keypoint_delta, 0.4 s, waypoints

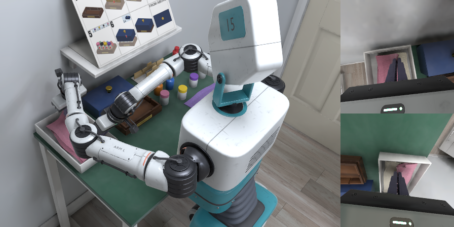R -197 1121 976, -44 89 14, -63 -19 -75, 3. L -335 1120 1100, -20 93 30, 69 -9 72, 4. Base. Camera 1194, 5 70 71, 100 -8 0

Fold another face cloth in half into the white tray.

R506527507502500500508503506 L510527511493500494499499500 B500500500
